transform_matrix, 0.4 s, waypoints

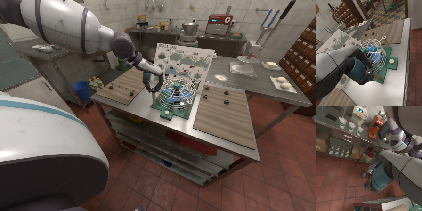R 620 -440 284, 0 1 -100, -100 9 0, 36, tips 21 30 153, 30 86 155, 6 86 155. L 541 419 148, 1 1 -100, -90 44 0, 19, tips 22 -39 153, 30 -76 154, 6 -79 154. Base. Head 45 45. Camera 215 56 496, 50 50 -70, 71 -71 0
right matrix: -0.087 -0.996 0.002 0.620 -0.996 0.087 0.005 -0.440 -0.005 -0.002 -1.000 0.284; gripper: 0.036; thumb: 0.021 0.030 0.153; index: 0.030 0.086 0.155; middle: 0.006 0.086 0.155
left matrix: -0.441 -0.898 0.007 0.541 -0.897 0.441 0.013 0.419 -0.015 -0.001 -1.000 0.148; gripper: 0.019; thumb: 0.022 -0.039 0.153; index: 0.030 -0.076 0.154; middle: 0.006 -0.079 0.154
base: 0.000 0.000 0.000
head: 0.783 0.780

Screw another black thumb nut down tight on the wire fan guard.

right matrix: -0.087 -0.996 0.002 0.620 -0.996 0.087 0.003 -0.439 -0.003 -0.001 -1.000 0.284
left matrix: -0.801 -0.598 0.005 0.540 -0.598 0.801 0.001 0.419 -0.004 -0.002 -1.000 0.146; gripper: 0.004; thumb: 0.023 -0.056 0.148; index: 0.029 -0.067 0.151; middle: 0.006 -0.074 0.152
head: 0.781 0.780
